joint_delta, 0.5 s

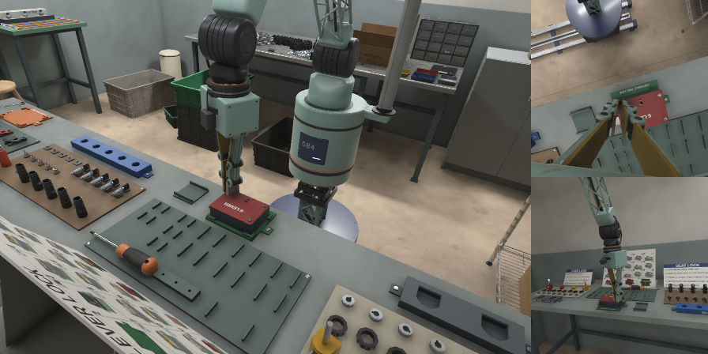R joints -2 33 114 0 34 -154, 715 21 915, 0 0 -100, 41 91 0, 7. Torso joints 69. Base. Camera 1242 420 1386, -72 -41 -56, -52 85 5

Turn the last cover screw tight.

R500500501500498966493 B500500500
